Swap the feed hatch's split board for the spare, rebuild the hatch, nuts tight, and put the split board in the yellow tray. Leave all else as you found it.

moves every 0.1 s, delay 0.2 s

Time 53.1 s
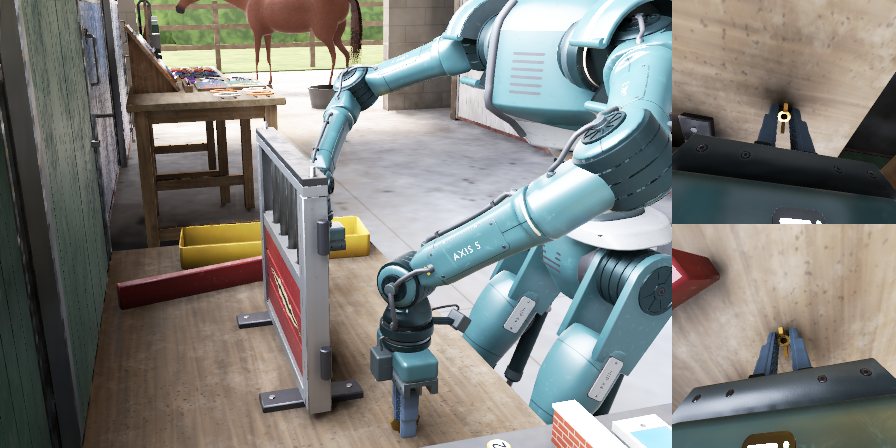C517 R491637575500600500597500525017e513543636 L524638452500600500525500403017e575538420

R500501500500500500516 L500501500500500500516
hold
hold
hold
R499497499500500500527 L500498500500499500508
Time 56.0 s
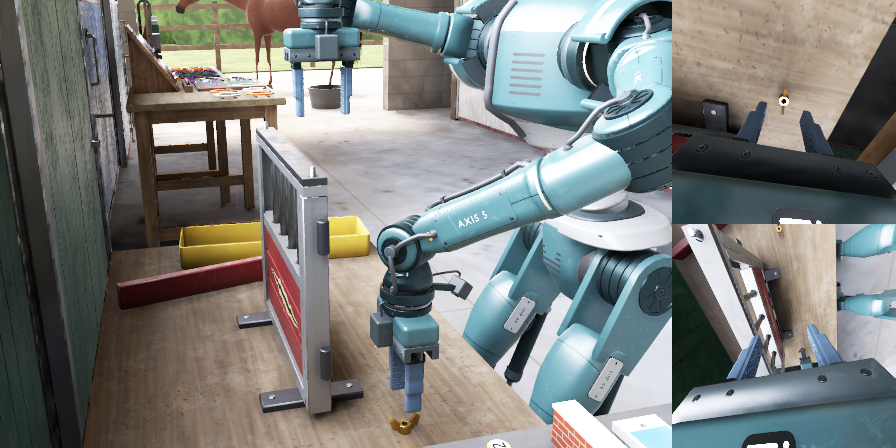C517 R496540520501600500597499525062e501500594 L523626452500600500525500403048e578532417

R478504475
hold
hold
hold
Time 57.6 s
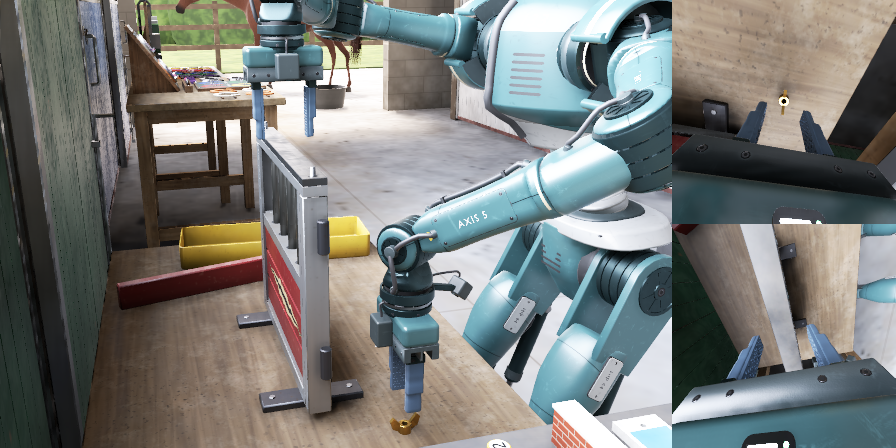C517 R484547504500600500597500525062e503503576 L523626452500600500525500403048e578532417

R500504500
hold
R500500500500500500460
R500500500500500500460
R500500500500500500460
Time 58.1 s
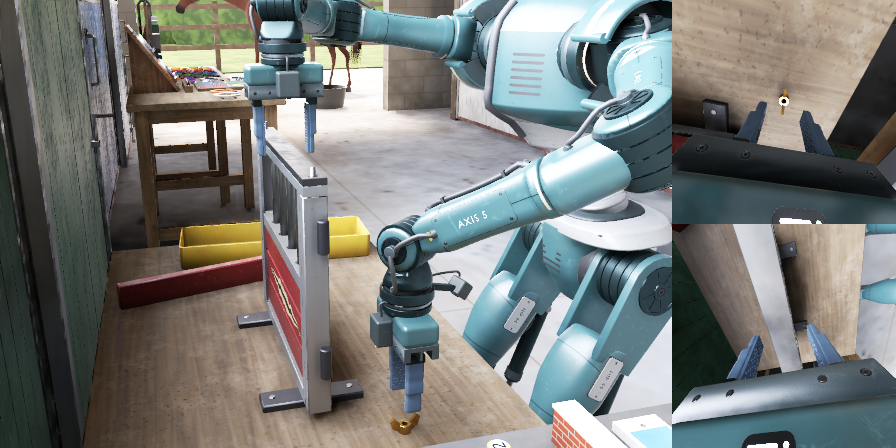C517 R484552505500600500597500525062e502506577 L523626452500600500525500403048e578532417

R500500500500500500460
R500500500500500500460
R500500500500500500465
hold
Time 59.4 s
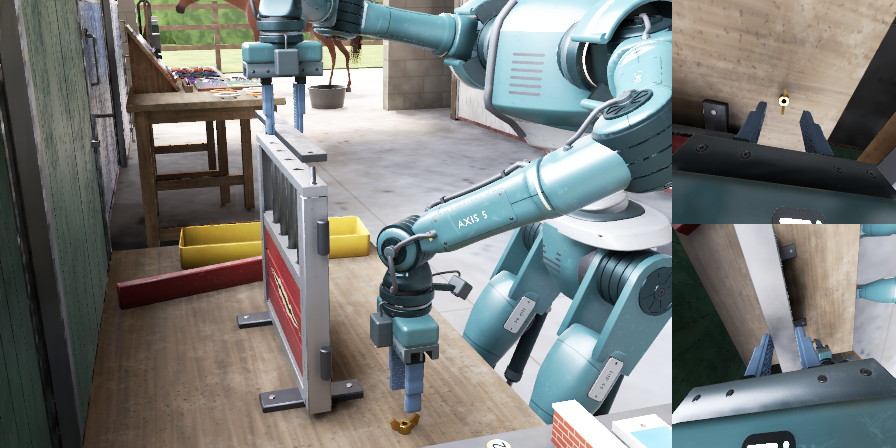C517 R483543505500600500597500525031e503503576 L523626452500600500525500403048e578532417

hold
R518499515
R535501531e491499540
R542507540e491502548
R539517538e494507542
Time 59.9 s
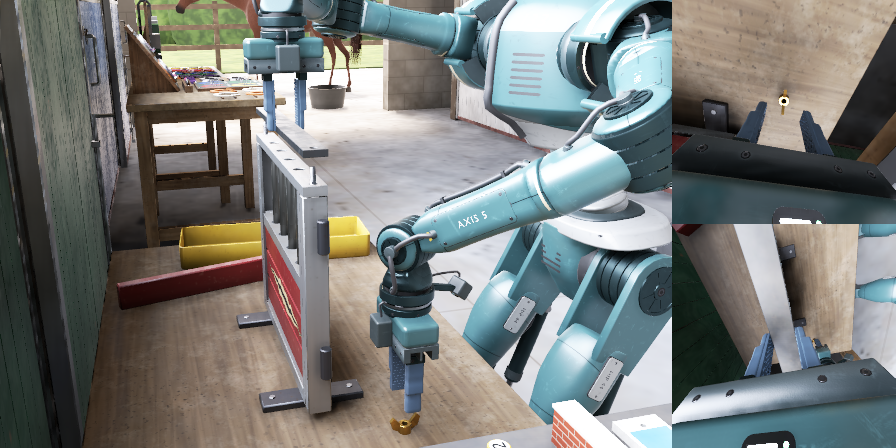C517 R486543506500600500597500525031e502502579 L523626452500600501525501403048e578532417

R533531532e495516535
R527541528e497520529
R522547525e498523526
R519549524e499526524 L499498501499500501513
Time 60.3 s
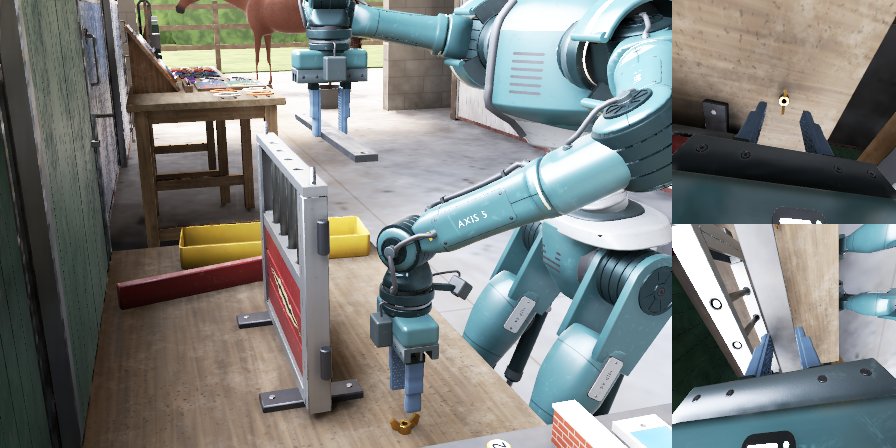C517 R501550522500600500597500525031e499505597 L523626452500600501525500403048e578532417

R518549523e500526522 L495485510498500508500
R519550523e502524520 L491473520497500514519
R519550523e503523520 L489465525496500518500
R518549523 L488464525495500518513
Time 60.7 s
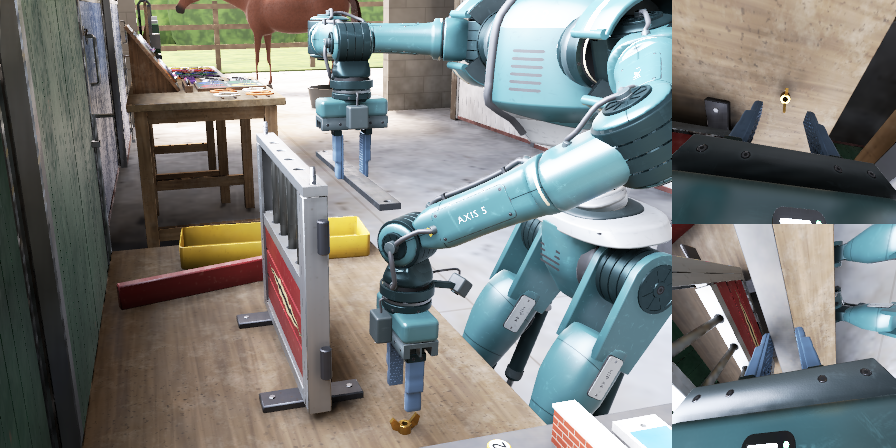C517 R510571532500600500597500525031e499516607 L523623453496600499525500403061e578531417

R518549524 L488464525495500518500
R518549524 L488465525495500518507
R519549523500499500500 L487465527496500519500e490497504
R518549523 L486467528496500518506
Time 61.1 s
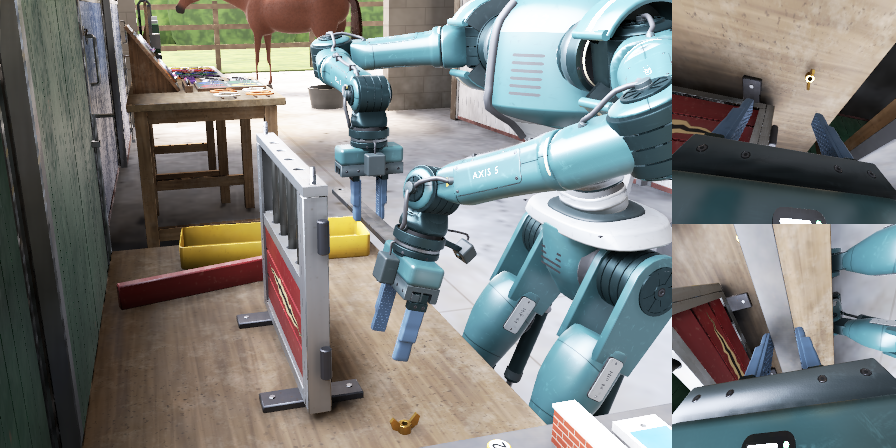C517 R517592542500600500597500525031e501526615 L518609464471595493525500403083e580529415

R518549523 L485469529495500518500
R518549523 L484472530495500518506
R518549523 L483474532495500519500
R516547522 L482476533495500518503e465510523
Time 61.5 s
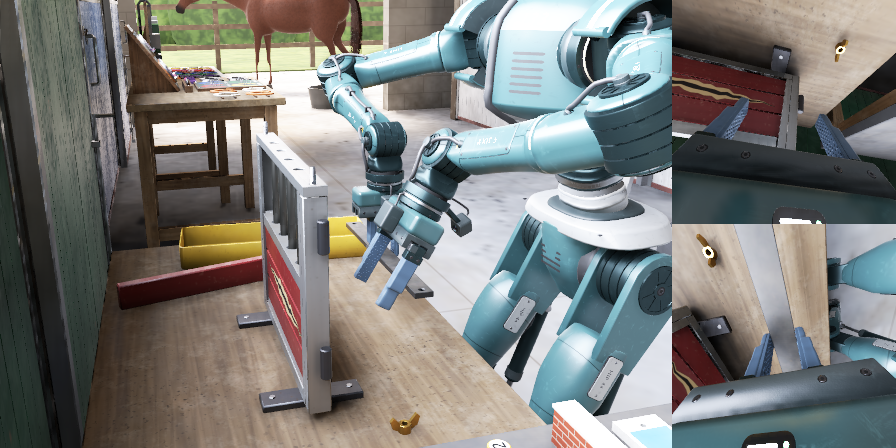C517 R524613551500600500597500526031e505537622 L512595475447584486525500403095e574529418

R511539514 L481479534496500518500e463510529
R505528506 L480480535495500518500e463511532
R501514500 L480481536495500518500e465513535
R500504500501500500522 L480481537495500518500e467512538
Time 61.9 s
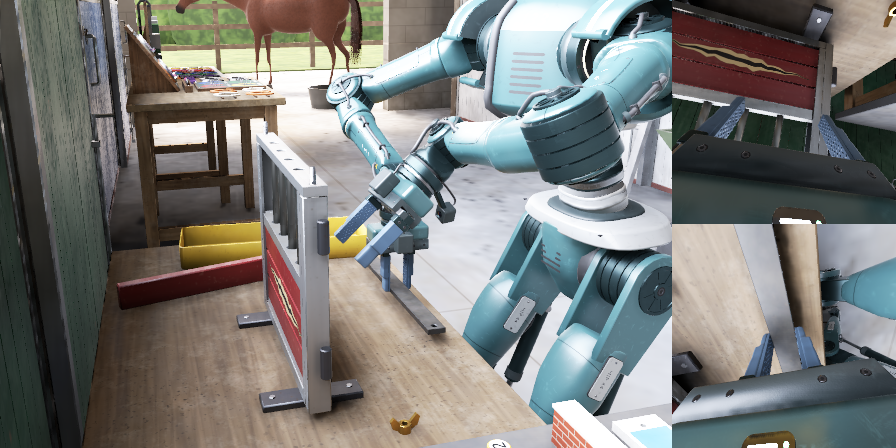C517 R531633560500600500597500525031e510548626 L505584489427566481525500403104e560533427

L480481537495500518500e470510540
R500500500500500500500 L481482535496500517500e474506538
L488488522498501511500
L496496508499501505500
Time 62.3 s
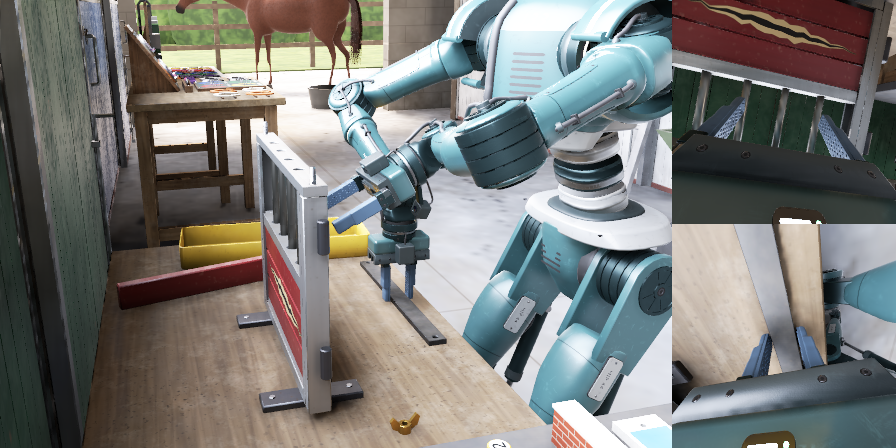C517 R531637560500600500597500525040e511549625 L496577504413544477526500403104e546538443

R500500500
hold
hold
hold
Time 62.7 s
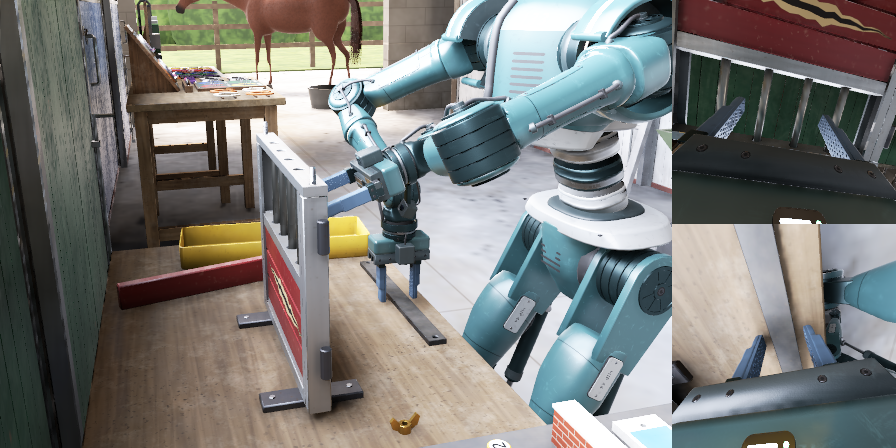C517 R531637560500600500597500525053e511549625 L493574510409534476525500403104e542539449

hold
L488504497
L476508494
L471510492e501497496
L473510492e500496497
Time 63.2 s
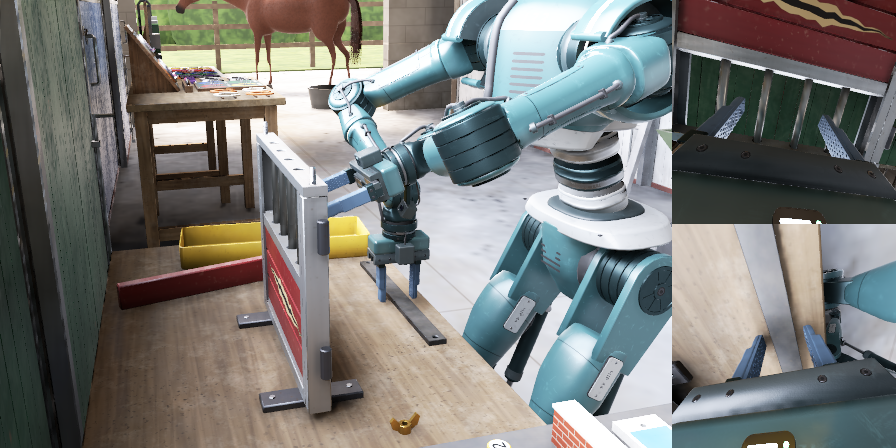C517 R531637560500600500597500525053e511549625 L492574509409534477525500403104e543539449

L475509493500501499500e500497498
L479508495e500499499
L487504497e500499500
hold
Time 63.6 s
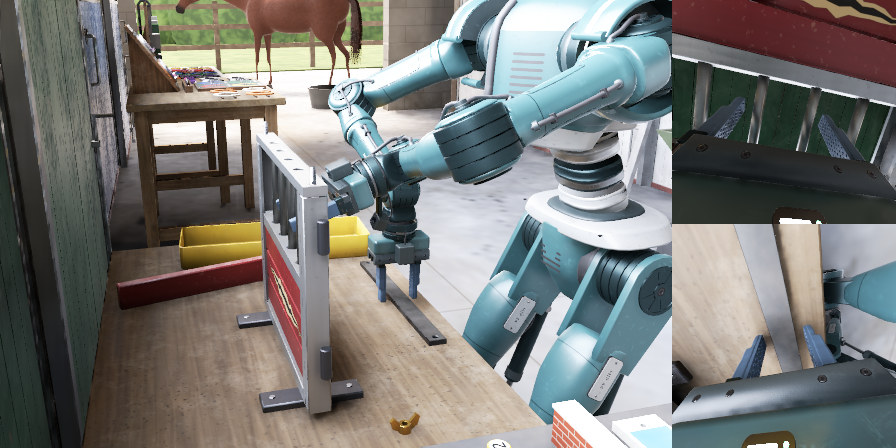C517 R531637560500600500597500525053e511550625 L480578506409534477525500403104e543538448

L500500500
L501501500500500500460
L500500500500500500460
L500500500500500500460
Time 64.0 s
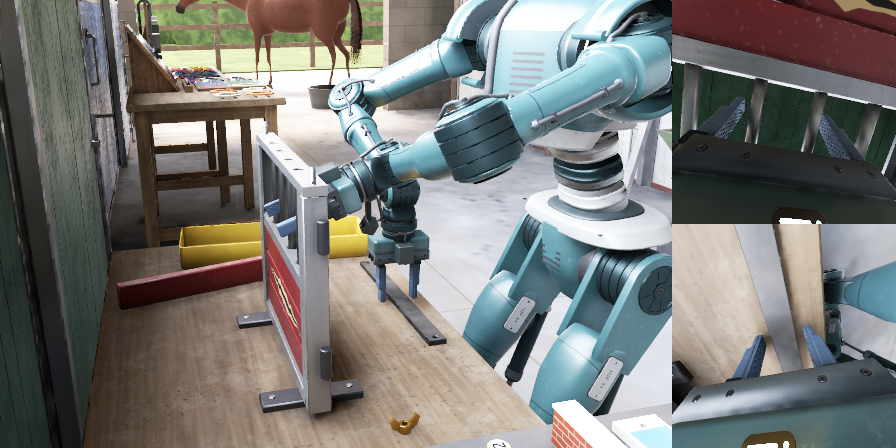C517 R531637560500600500597500525053e511549625 L477580505409535477524500403104e543538448

L500500500500500500460
L500500500500500500460
L500500500500500500460
L500500500500500500460
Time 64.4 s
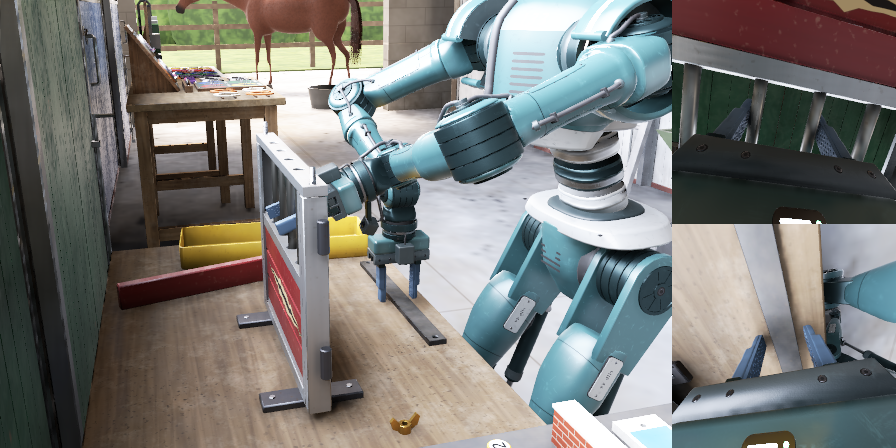C517 R531637560500600500597500525053e511549625 L477580505409534477524500403081e543538448

L500500500500500500460
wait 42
L500499500
L500494500
L501489501
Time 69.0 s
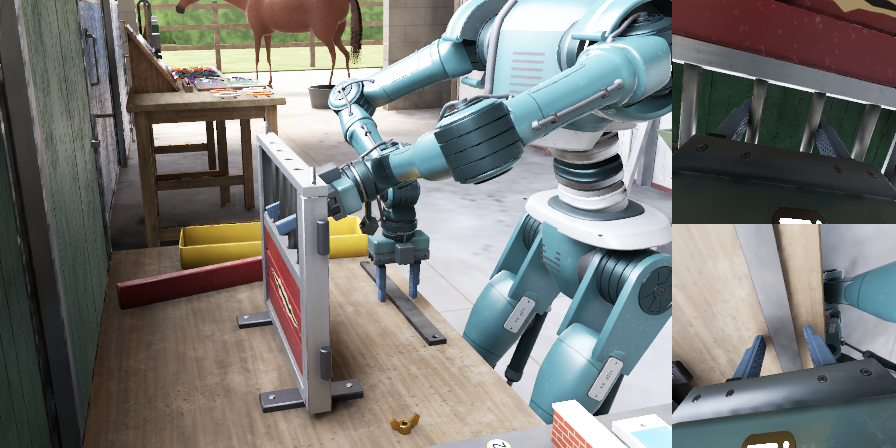C517 R531637560500600500597500525053e511549625 L477580505409535477524500403080e543538448

L501483501
L500480501
L500486501
hold
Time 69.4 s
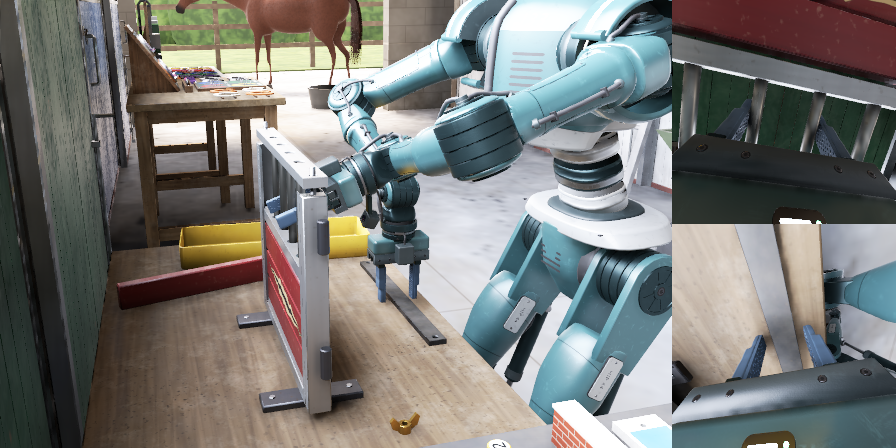C517 R531637560500600500597500525053e511549625 L477576505409535477524500403080e543537447

hold
hold
hold
hold
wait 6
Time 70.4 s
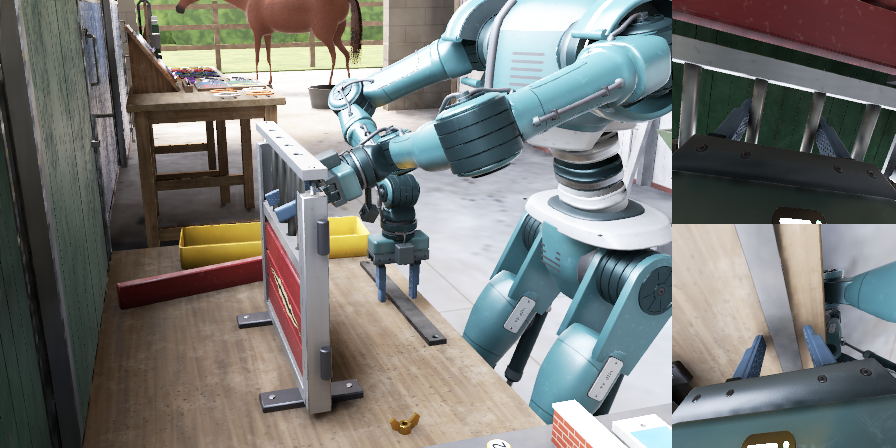C517 R531637560500600500597500525053e511549625 L477574505409535477524500403080e543536447

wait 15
L501478500e498487498
L501459500e497476496
L501447501e497471496
L502451500e499475496
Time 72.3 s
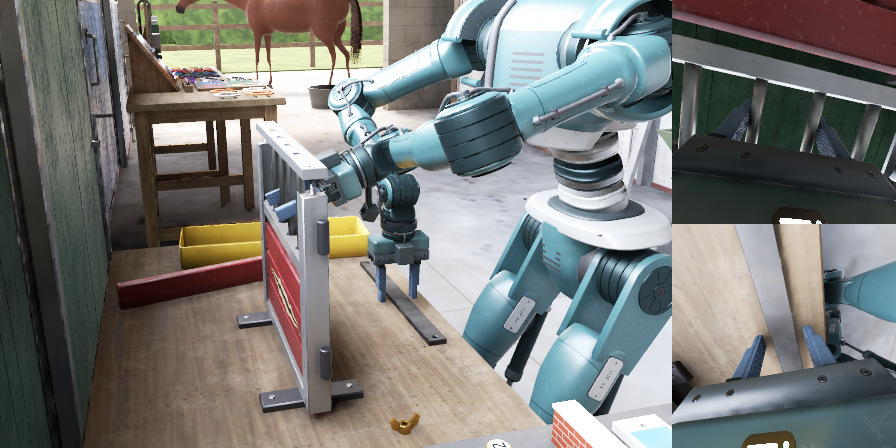C517 R531637560500600500597499525053e511549625 L477572505409535477524500403080e542534447

L501450500e500475495
L501450500e500475497
L501450501e499475498
L501452499e502475497
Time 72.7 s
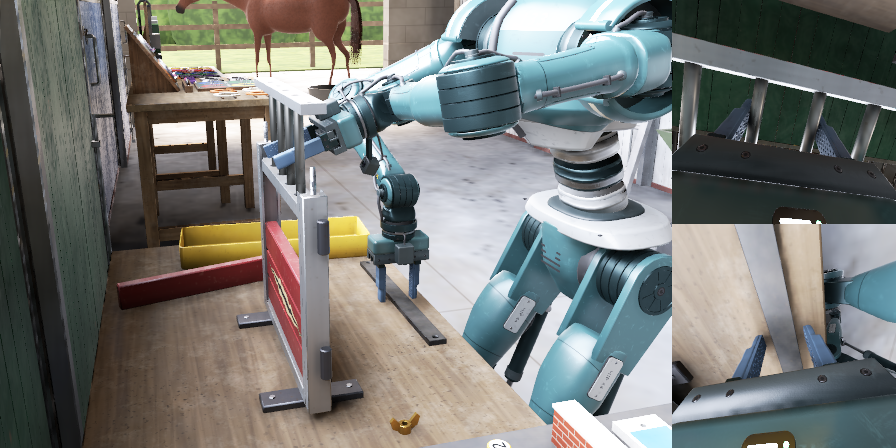C517 R531637560500600500597500525053e511549625 L477552505409535477524500403080e542523445

L503457489e508478490
L506466477e516484480
L508479462e527491468
L510491451e537500460
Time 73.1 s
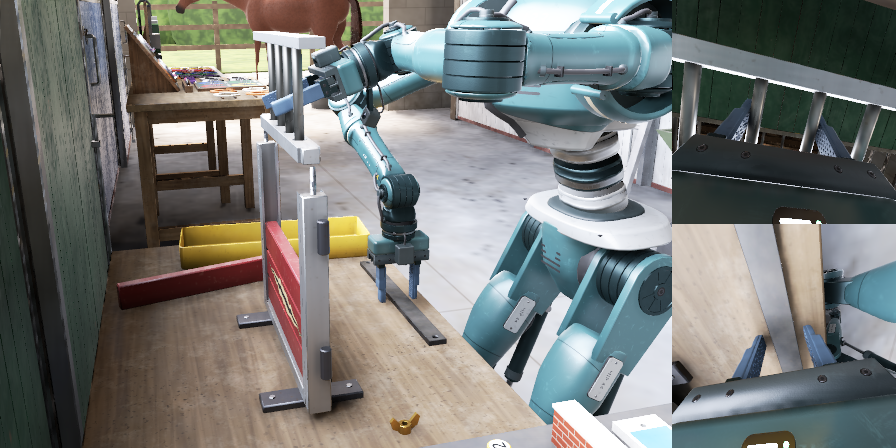C517 R531637560500600500597500525053e511550625 L477533504409535477524499403080e543513443

L511498444e545505458
L512497444e549502462
L513497445
R500497500 L512497445
